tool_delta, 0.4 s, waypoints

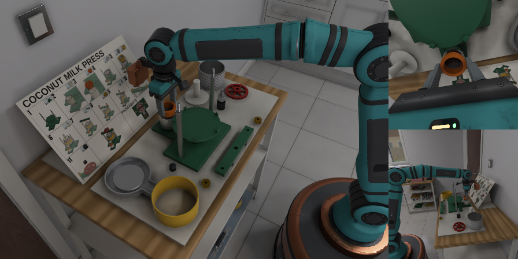R -90 678 763, 0 100 0, -51 0 -86, 58. Camera 792, 0 72 69, 100 0 0

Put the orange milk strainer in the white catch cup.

R500499524499500500494
